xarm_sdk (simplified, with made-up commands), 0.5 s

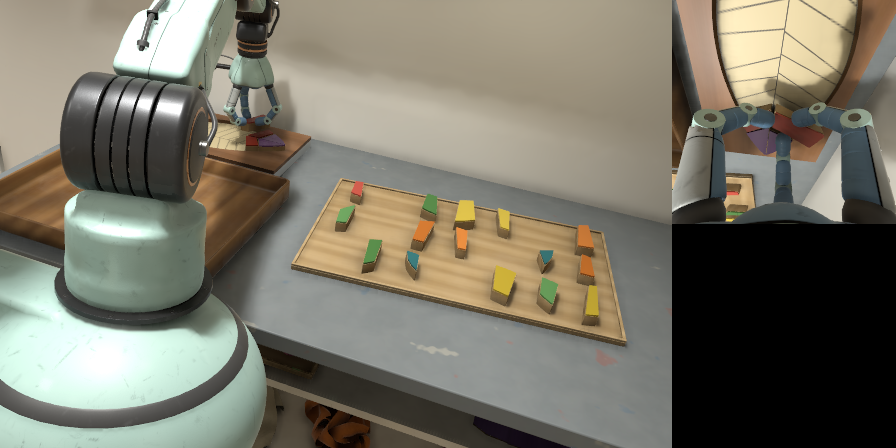R 634 203 63, -1 0 -100, 94 -33 -1, 23, tips 0 -20 132, 17 9 134, -18 9 133. Base. Camera -524 -368 600, 82 25 -51, 35 -93 10
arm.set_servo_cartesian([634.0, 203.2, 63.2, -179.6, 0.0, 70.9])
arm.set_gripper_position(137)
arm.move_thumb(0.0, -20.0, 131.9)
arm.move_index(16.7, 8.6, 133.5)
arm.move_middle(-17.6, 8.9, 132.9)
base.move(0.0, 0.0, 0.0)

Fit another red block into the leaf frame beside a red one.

arm.set_servo_cartesian([632.7, 203.2, 49.9, -181.7, 0.0, 71.9])
arm.set_gripper_position(51)
arm.move_thumb(0.0, -19.0, 131.5)
arm.move_index(7.7, 6.6, 128.5)
arm.move_middle(-9.8, 8.6, 128.9)
base.move(0.0, 0.1, 0.0)
